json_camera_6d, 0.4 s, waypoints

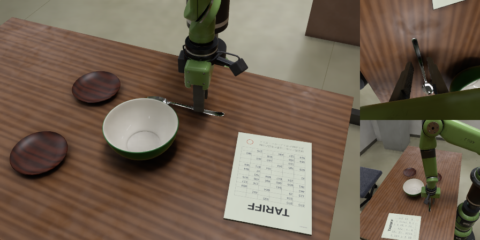R 46 -36 861, 3 70 71, -21 70 -68, 33. Camera 1296, -3 -70 -71
{"arm": {"position": [0.046, -0.036, 0.861], "rotation": [0.976, 0.133, -0.170, -0.215, 0.697, -0.684], "gripper": 0.033}}

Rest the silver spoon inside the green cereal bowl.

{"arm": {"position": [0.046, -0.021, 0.877], "rotation": [0.977, 0.130, -0.167, -0.210, 0.698, -0.684], "gripper": 0.022}}
